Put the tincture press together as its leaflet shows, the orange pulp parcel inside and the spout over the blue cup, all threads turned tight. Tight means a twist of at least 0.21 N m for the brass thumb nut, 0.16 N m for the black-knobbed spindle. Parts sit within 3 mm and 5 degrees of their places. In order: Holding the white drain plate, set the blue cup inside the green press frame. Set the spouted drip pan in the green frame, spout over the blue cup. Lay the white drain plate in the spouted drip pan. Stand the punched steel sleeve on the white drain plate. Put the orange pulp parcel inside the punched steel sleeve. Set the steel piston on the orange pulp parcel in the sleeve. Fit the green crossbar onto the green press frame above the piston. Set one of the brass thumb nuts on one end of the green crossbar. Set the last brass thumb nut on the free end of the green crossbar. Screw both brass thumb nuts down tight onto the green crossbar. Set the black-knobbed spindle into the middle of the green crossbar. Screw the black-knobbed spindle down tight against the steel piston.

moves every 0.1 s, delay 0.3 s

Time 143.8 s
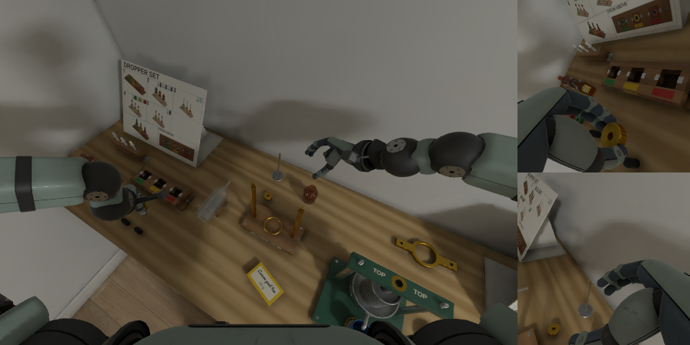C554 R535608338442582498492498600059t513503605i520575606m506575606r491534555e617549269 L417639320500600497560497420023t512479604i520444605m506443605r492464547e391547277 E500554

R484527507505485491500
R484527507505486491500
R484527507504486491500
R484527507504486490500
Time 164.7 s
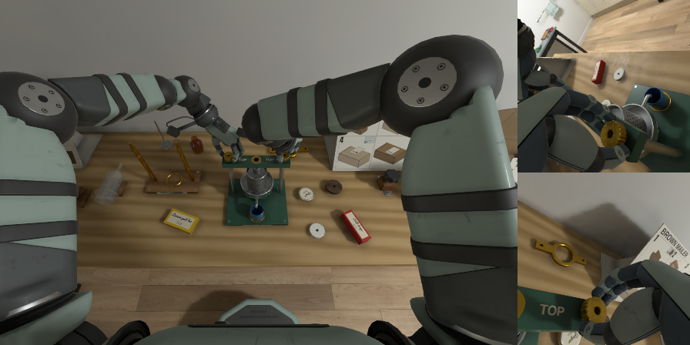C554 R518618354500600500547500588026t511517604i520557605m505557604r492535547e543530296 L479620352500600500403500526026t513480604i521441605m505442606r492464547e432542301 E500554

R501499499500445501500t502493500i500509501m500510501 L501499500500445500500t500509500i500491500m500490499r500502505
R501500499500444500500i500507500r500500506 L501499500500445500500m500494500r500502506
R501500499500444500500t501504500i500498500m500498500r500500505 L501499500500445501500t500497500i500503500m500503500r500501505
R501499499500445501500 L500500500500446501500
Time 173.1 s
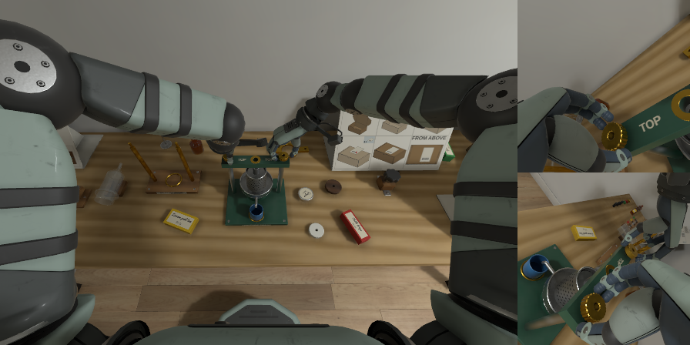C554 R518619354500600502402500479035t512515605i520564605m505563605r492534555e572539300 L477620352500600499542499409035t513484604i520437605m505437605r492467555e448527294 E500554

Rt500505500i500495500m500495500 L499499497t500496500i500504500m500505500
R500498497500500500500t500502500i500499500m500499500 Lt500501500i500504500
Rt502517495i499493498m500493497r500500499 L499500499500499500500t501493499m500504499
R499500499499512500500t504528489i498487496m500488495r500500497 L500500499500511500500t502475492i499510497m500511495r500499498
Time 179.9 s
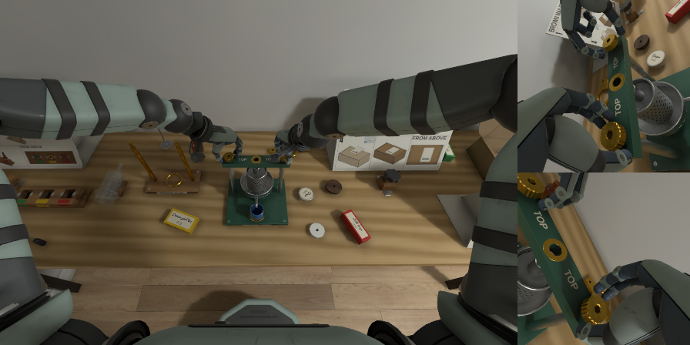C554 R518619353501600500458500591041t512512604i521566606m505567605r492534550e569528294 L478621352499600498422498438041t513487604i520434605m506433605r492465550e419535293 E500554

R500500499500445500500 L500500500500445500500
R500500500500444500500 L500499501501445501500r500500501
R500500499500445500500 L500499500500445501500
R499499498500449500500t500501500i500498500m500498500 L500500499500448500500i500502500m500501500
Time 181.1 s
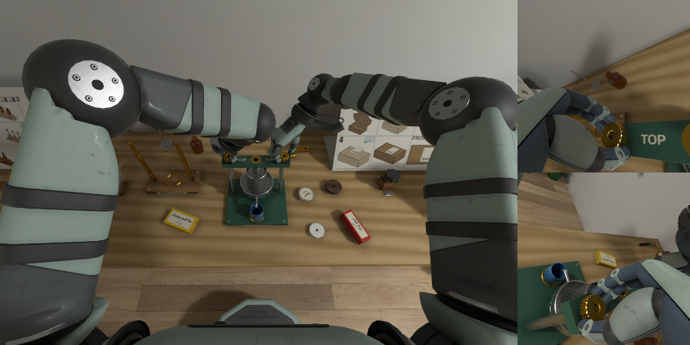C554 R518619353499600502412500452026t512519605i520558606m505557605r492534555e565544305 L478620352499600499567499426026t513481605i520443606m506443605r492466555e459531297 E500554

R499499498500553499500t506538480i497477491m499480490r500500497e532482482 L499499499500553499500t503468486i498516495m500514494
R499498499500555500500i498476491m499480491 L499499499500554499500t503467485i498517494m500515494r500500498
R499498499500555500500t505536482i499478492m499482492r500500498 L499499500501555499500t504465482i498519493m500517492r500500498
R498499499500555500500t505531486i497481494m501485494r500500498 L499499500501556499500t503466483i498518493m500516493r500500498
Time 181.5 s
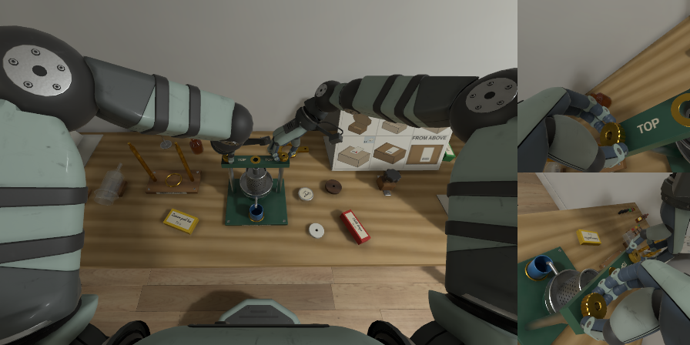C554 R518619353500600501400500493021t512522604i519557605m505555604r492534554e571540301 L478621352499600498530499405021t514478604i520444605m504443604r492466553e450529296 E500554

R497498497500554500500t506523491i491485495m504495498r500500498 L499499499500555499500t503468486i498515495m500514494r500500498
R497498497500554500500t509514496i493488496m503499500r500500498 L499499500500555499500t502472488i498513495m499512495r500500498
R496499497500554500500t508509498i494489497m502501500r500500498 L500499500500555499500t501476491i498511497m499510497r500500498
R496499498500555500500t507507499i496491498m502501501r500501498 L500499500500556499500t501479493i498509497m499508497r500499498
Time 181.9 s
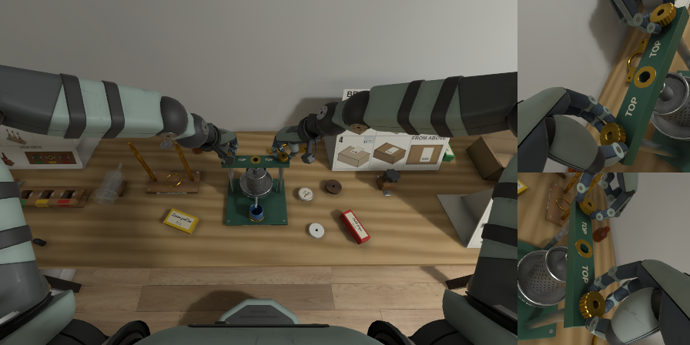C554 R519619354500600501427500569015t508525603i525556606m502550603r492534551e579533295 L478621352498600499451498413021t513478604i520445605m506444604r492466551e426529292 E500554

R497499499500555500500t506505499i497493498m502502501r500501498e440500508 L500499500500556499500t500482494i498507498m500507498
R497499500501555500500t505504499i499494498 L500499500500555499500t500484495i499507498m500506498
R497499500501555500500t504504499m501502500r500501500 L501499500500555500500r499499499
R498499499500552500500t503504500i500497500r500500501 L501499499500552500500t500486496i499507498r500499499
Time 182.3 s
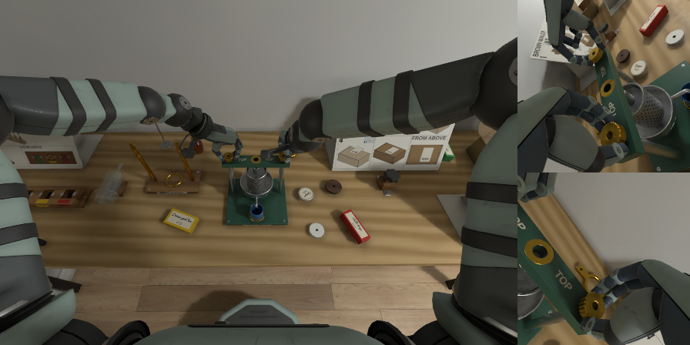C554 R519619354500600500500500600021t511521604i520557606m505554605r492535549e563527295 L478621352499600499403499477022t513478604i520444605m505444604r492466548e421536295 E500554

R498499499500534500500t501503500i500500501m500499500 L501499499500533500500t500495499i499503499m500502499r501500500
R498499499500510500500t500501500i500502501m499499500r500499500 L501499499500509500500t500501500i499500500m499500500r501501501
R499500499500480500500i500502500m499499500r500500499 L501499498500480501500i499500500m500499500r500501501
R499500499500457500500t501500500i500502500m499500500e540485498 L501499498500456501500t499501500i500499500
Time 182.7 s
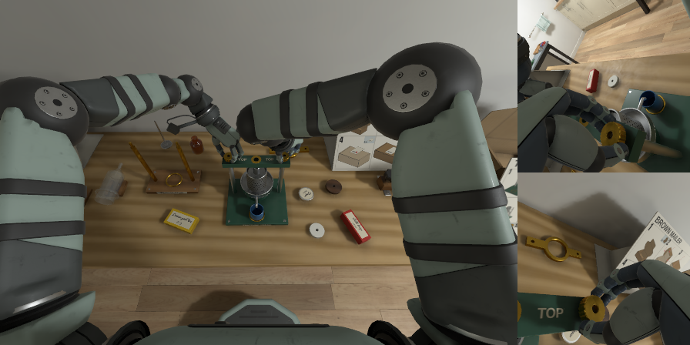C554 R519619353500600500569500573024t511518605i520555605m506556605r492535548e540532297 L478621352500600500414501551022t514478604i520443605m505443605r492465547e434544303 E500554

R500499498500447500500i500502500m500501500 L501499499500446500500t500501500m500499500e463485482
R500499498500446500500t500498500i500504500m500503500 L501499500500445500500t500503500i500497500m500498500
R500500499500446500500t501494499i500507499m501508499r500499502 L501499500500446500500t500507500i500494500m500494500r500500502
R501500499499445501500t501492499i500509499m501512499r500499505 L501499500500446500500t499510500i500491500m500491500r500501504
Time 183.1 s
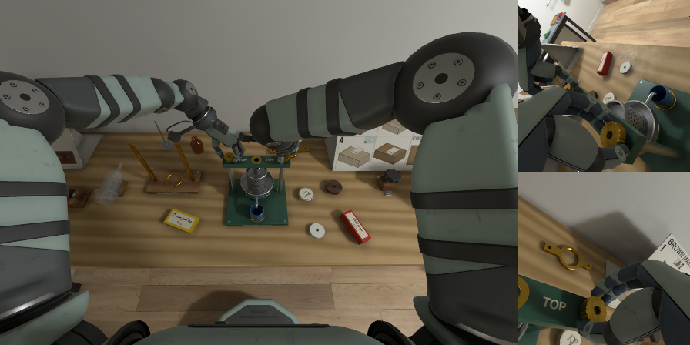C554 R519619354500600500537499593026t511518605i520557606m505557605r492535548e546530296 L478621352500600500401500514026t514480604i519441605m505441605r492466548e429541300 E500554

R502500499499445501500t501493500i500508500m500510500r500498505 L501499499500445501500t499508500r500501505
R502500499500445501500t501502500i500499500m500500501r500499505 L501499499500445501500t499499500i500501500m500501500r500500505
R501499499501445500500i500497500 L501499500500446500500e531488504
R500499500501445500500m500495500r500501502 L500500500500445500500
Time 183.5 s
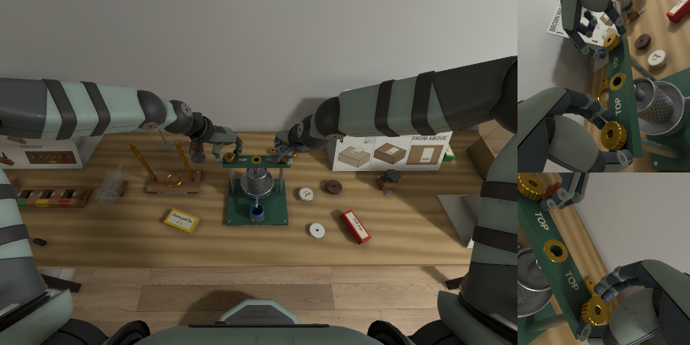C554 R518619353500600500457500591041t512512604i520565605m506566605r492534551e570528294 L478621352499600499422499437041t513488604i520434605m505434605r492466551e419535293 E500554

R499500500500445500500 L499500500500445500500r500500501
R500500499500445500500r500500501 L499499500501445501500t500499500
R500500498500446500500 L500499500500445501500
R500500497499449500500i500498500m500498500 L500500499500448500500t500499500i500502500m501501500
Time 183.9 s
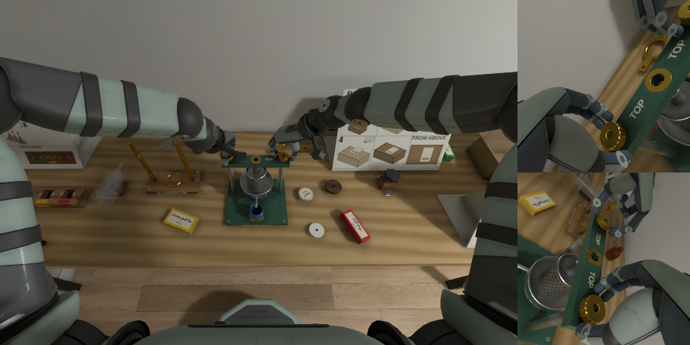C554 R518619354500600501405500530036t513515604i520564605m505564606r492534555e578535296 L478621352499600498493498400036t512486604i519436605m505437605r492466555e431529293 E500554

R499499497499468500500t500504500i500495500m500495500 L500500498501467500500t500496500i500505500m501505500
R498499497500488500500m500495500 L499500498500488500500
Rt500504500i500495500m500495500 L498499497500498500500t500496500i500505500m500505500
Rt500503500i500501500m500496500 Lt500496500i500505500m500505500
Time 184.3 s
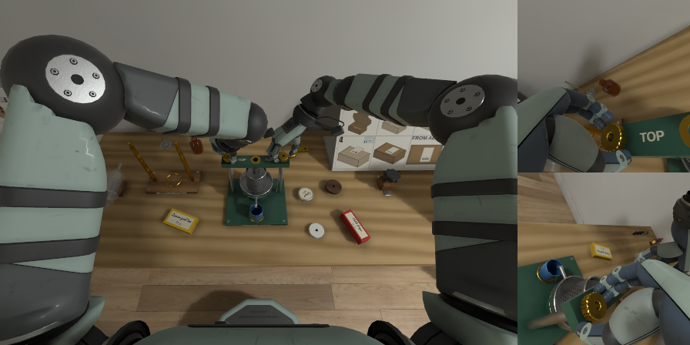C554 R518619353499600501410500456034t513515604i520563605m505562605r492533555e567543303 L478620352500600499563499423035t513485604i519438605m505437605r492466555e455531296 E500554

Rt500503500i500502500
Rt500505499i500497499m500497499 Lt500499500i501500500m499500500
R500499499500504500500t501516496i499490498m500492497r500500498 L500500499500504500500t501485496i499508497m499507497r500500499
R500499499500523500500t502520494i499488497m500490495 L500500499500523500500t503469488i498516494m499515493r500500498e477495500
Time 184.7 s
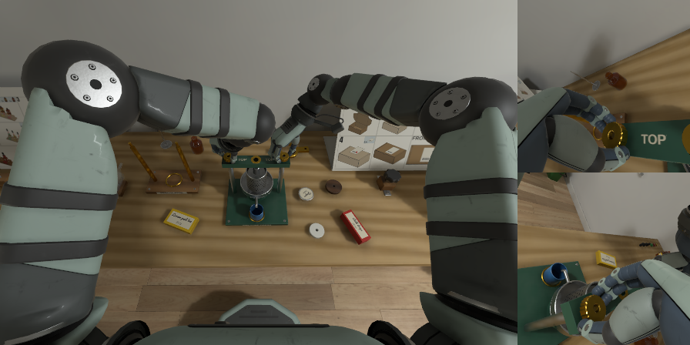C554 R518619353499600501412500452027t513519604i520559605m505557606r492533555e565545304 L478620352499600499567500426026t513481604i520442606m506443605r492466555e459532297 E500554

R500499499500544500500t502521493i498489497m499489495r500500497 L500499499500543500500t506459479i497522491m499521490
R499499499500553499500t503524491i498487496m499487494e531483482 L500499499500553499500r500500498
R499499499500554500500t504528489i498485495m499486494r500500498 L499499499500554499500t505460479i497522492r500500498
R499499499500554500500t504531486i498483494m500484492r500500498 L499499499500555499500t502464482i497521493m505516493r500500498
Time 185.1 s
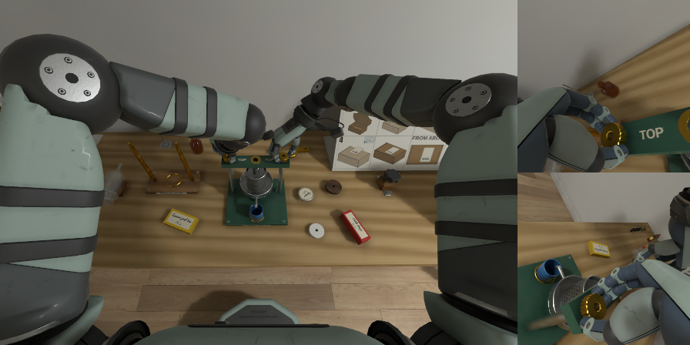C554 R518619353499600501403500474022t512522604i521557605m505556605r492534554e568543303 L478621352499600498548499412021t513479604i520445605m504445604r492466554e454530296 E500554

R499499500500555500500t505534484i497482494m500483492r500500498 L499499500500555499500t500469486i497517494m505512494r500500498
R499499500501555500500t506536482i496479493m500480491r500500498 L500499500500555499500t498476491i496513496m505510496r500500498
R499499499501554499500t505533486i497482495m499482493r500500498 L501499499501555499500t497483495i496510497m502507497r500500498
R499499499500555500500t505529488i497484495m498485494r500500498 L501499499501556500500t497488497i497507498m502505498r500500498
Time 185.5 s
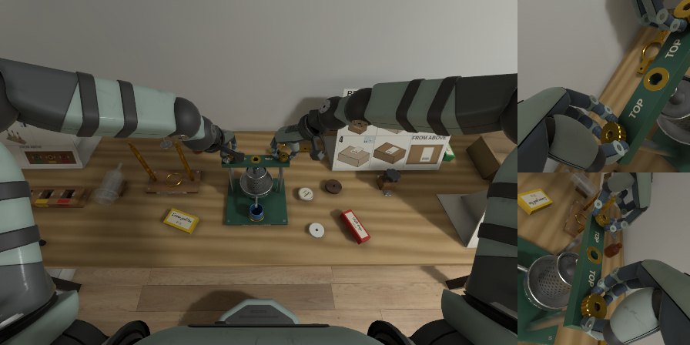C554 R518619353500600500415500553020t512522604i521556605m505555604r492534551e579535296 L478621352499600498469498405018t515477604i522445605m502447604r492466552e430528293 E500554

R499499499500555500500t507523492i498488496m497487495r500501498e448493507 L501500499501556500500t498491498i497505499m501504499r500500498
R501499500500555499500t507517496i498492498m500491497 L500500499501556500500t498493498i498504499m501503499r500499498
R500499500500555499500t505513497i498494498m500493498 L500499499500555500500t499495499i498503499m501502499
R500499500501555500500t504510498i498495499m500495499r500501499 L500500499500555500500r499498500
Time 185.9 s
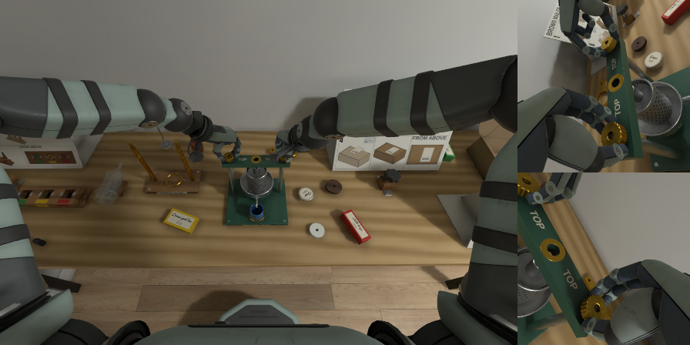C554 R518619353500600500481500598020t510522604i521555605m505555605r492534549e569528294 L478621352499600499409499458021t512479604i521445605m504445605r492466549e419535293 E500554

R499499499501552500500t502507499i499497499m500497499 L501500499500552500500r500499501
R499499499500534500500t501503500i500499500m500499500 L501499498500532500500t500498500i500502500m500501500r500500501
R499500499500510500500t500501500i501500500m500500499r500499501 L501499498500508501500t500501500i500501500m500501500r501501500
R499500499500482500500t501501500i501501500m500501500 L501499498500481501500i500499500m500499500
